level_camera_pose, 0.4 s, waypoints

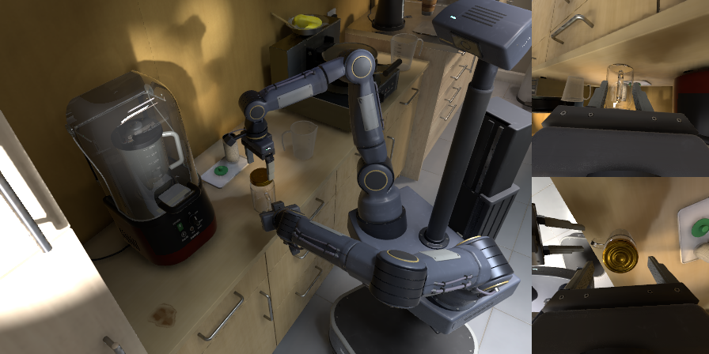R -78 784 944, 0 100 0, -59 0 80, 98. L -45 881 841, -24 57 78, -95 0 -30, 44. Base. Camera 957, -5 66 75, 100 8 0
R480696486500600500441500580098 L489720460476557578405500470044 B500500500

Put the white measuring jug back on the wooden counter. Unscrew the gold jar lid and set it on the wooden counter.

R481704486500600500441500580098 L485728470
